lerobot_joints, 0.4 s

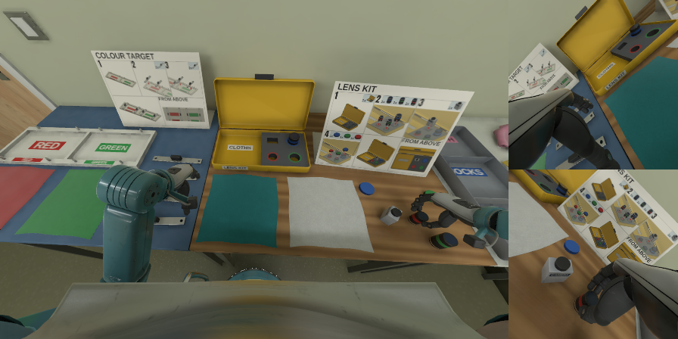R joints 34 105 -79 111 8 -7 85, 322 -520 43, 0 0 -100, 100 0 0, 33, tips 15 23 124, 21 70 125, 4 72 125. L joints 7 9 -15 144 -1 -108 17, 370 184 112, -4 0 -100, -100 0 4, 96, tips 15 12 123, 21 -106 124, 4 -106 125. Torso joints 313. Base. Head 0 55. Camera 138 0 557, 57 0 -82, 0 -100 0
{"right_j1.pos": 34.3, "right_j2.pos": 104.9, "right_j3.pos": -79.0, "right_j4.pos": 111.3, "right_j5.pos": 7.8, "right_j6.pos": -6.6, "right_j7.pos": 85.0, "right_grip.pos": 34, "right_thumb_x.pos": 15.3, "right_thumb_y.pos": 23.5, "right_thumb_z.pos": 123.8, "right_index_x.pos": 21.3, "right_index_y.pos": 70.4, "right_index_z.pos": 125.0, "right_middle_x.pos": 3.9, "right_middle_y.pos": 72.0, "right_middle_z.pos": 124.9, "left_j1.pos": 7.3, "left_j2.pos": 9.0, "left_j3.pos": -15.2, "left_j4.pos": 143.7, "left_j5.pos": -1.4, "left_j6.pos": -108.3, "left_j7.pos": 17.1, "left_grip.pos": 100, "left_thumb_x.pos": 15.1, "left_thumb_y.pos": 12.0, "left_thumb_z.pos": 123.1, "left_index_x.pos": 21.2, "left_index_y.pos": -105.7, "left_index_z.pos": 124.2, "left_middle_x.pos": 4.1, "left_middle_y.pos": -106.2, "left_middle_z.pos": 125.3, "t1.pos": 312.8, "forward.pos": 0.0, "left.pos": 0.0, "turn_left.pos": 0.0, "pan.pos": -0.1, "tilt.pos": 55.0}

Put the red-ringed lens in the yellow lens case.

{"right_j1.pos": 34.2, "right_j2.pos": 104.9, "right_j3.pos": -78.9, "right_j4.pos": 111.3, "right_j5.pos": 7.8, "right_j6.pos": -6.7, "right_j7.pos": 85.0, "right_grip.pos": 10, "right_thumb_x.pos": 17.3, "right_thumb_y.pos": 45.7, "right_thumb_z.pos": 117.8, "right_index_x.pos": 20.2, "right_index_y.pos": 56.8, "right_index_z.pos": 121.6, "right_middle_x.pos": 3.8, "right_middle_y.pos": 64.4, "right_middle_z.pos": 122.8, "left_j1.pos": 7.3, "left_j2.pos": 9.0, "left_j3.pos": -15.2, "left_j4.pos": 143.7, "left_j5.pos": -1.4, "left_j6.pos": -108.3, "left_j7.pos": 17.1, "left_grip.pos": 100, "left_thumb_x.pos": 15.1, "left_thumb_y.pos": 12.0, "left_thumb_z.pos": 123.1, "left_index_x.pos": 21.2, "left_index_y.pos": -105.7, "left_index_z.pos": 124.2, "left_middle_x.pos": 4.1, "left_middle_y.pos": -106.2, "left_middle_z.pos": 125.3, "t1.pos": 312.8, "forward.pos": 0.0, "left.pos": -0.2, "turn_left.pos": 0.0, "pan.pos": 0.0, "tilt.pos": 55.0}
